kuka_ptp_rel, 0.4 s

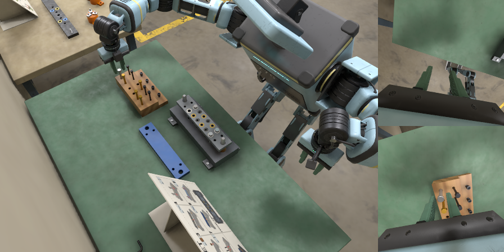R joints 143 62 -106 78 -81 95 -69, 552 -481 103, 0 0 -100, -99 10 0, 26. L joints 145 73 -85 126 112 -108 57, 371 333 173, 0 1 -100, 0 -100 -1, 42. Torso joints 341. Base. Camera 916 437 1028, -35 -44 -82, -76 65 -3

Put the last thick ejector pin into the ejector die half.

R: PTP_REL {A1 -0.09, A2 -0.25, A3 0.02, A4 -0.26, A5 0.03, A6 -0.04, A7 -0.02}
R: GRIP(0.4)
